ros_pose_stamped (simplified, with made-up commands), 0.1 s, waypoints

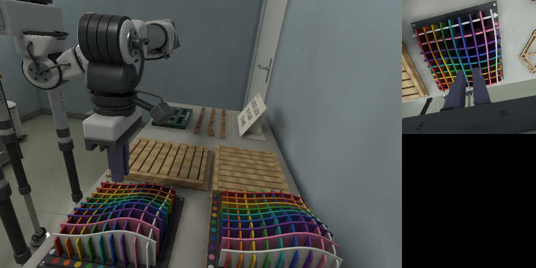R 606 -319 148, 0 0 -100, 1 -100 0, 12. Base. Camera 768 -636 397, -6 90 -43, 99 11 10
pose: {position: {x: 0.6057, y: -0.3185, z: 0.1480}, orientation: {x: -1.000, y: -0.007, z: -0.001, w: 0.001}}
gripper: {position: 0.0122}
base: {forward: 0.0000, left: 0.0000, turn_left: 0.000}

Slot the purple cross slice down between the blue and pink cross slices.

pose: {position: {x: 0.6354, y: -0.2837, z: 0.2124}, orientation: {x: -1.000, y: -0.003, z: 0.000, w: 0.000}}
base: {forward: -0.0005, left: -0.0001, turn_left: 0.001}
